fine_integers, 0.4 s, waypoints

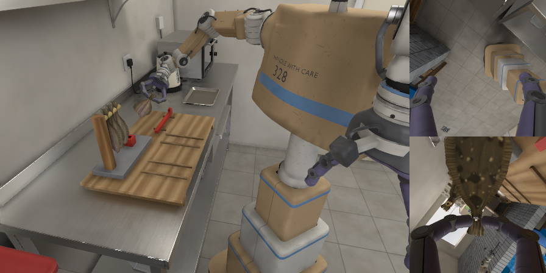R 382 -468 1113, 59 74 -32, -74 34 -58, 11, tips 0 -15 130, 0 12 130. L 321 345 1268, 0 0 -100, 0 -100 0, 126, tips 0 75 146, 0 -74 147. Base. Camera 601 453 1531, -38 -75 -54, -89 45 1
38192,-46769,111280,-13305,13537,1634,1072,0,-1526,12999,0,1206,13037,32082,34534,126831,31416,2,-12,12610,0,7453,14603,0,-7405,14655,0,0,0

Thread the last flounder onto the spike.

43803,-44511,113145,-9787,13569,4106,0,0,-1258,12872,0,747,12812,32058,34501,126835,31410,2,-9,12610,0,7453,14603,0,-7405,14655,6,3,0
